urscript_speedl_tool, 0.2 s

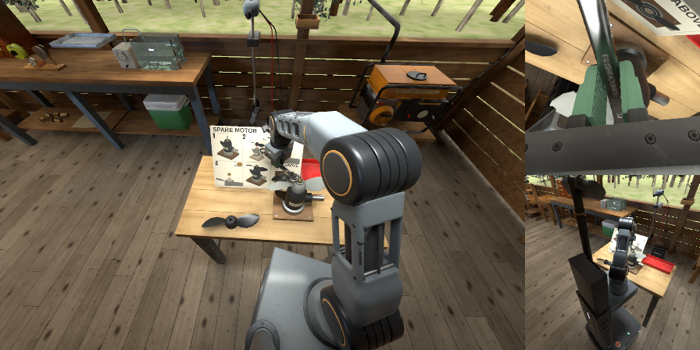R 60 524 459, -1 100 1, 76 0 65, 17. Base. Head 17 53. Camera 752, 0 80 60, 100 0 0

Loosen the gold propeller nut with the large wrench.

speedl(in_tool([-0.019, 0.004, -0.002, 0.00, 0.00, 0.00]), a=5)
rq_move(255)
set_base([0.000, 0.000, 0.00])
set_head([0.00, 0.00])
